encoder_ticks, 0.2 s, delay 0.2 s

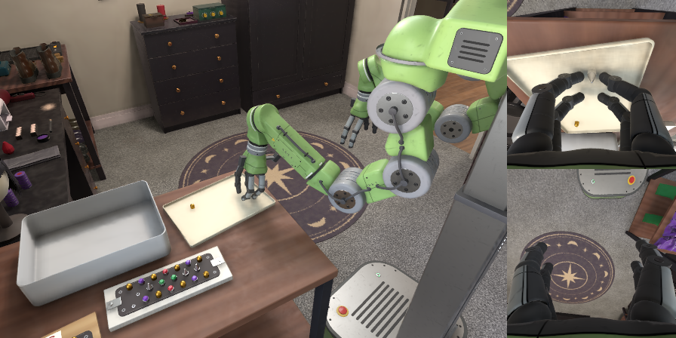R joints -11 -53 93 79 105 165 26, 362 -142 61, 0 0 -100, 0 100 0, 126, tips 18 -74 147, 18 74 147, -18 74 147, -18 -74 147. L joints 15 -19 54 89 100 155 78, 430 350 26, 6 25 -97, -97 24 0, 21, tips 19 18 146, 18 -19 146, -18 -19 146, -18 18 147. Torso joints 621. Base. Camera -209 836 705, 63 -51 -59, -65 -76 -4
1921,1443,3102,2947,3240,3925,2343,126,18,-74,147,18,74,147,-18,74,147,-18,-74,147,2218,1831,2663,3055,3181,3809,2933,21,19,18,146,18,-19,146,-18,-19,146,-18,18,147,621,0,0,2048

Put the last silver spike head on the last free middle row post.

1921,1443,3102,2947,3240,3925,2343,126,18,-74,147,18,74,147,-18,74,147,-18,-74,147,2218,1831,2663,3056,3181,3809,2933,10,19,12,146,18,-12,146,-18,-12,146,-18,10,146,621,0,0,2048
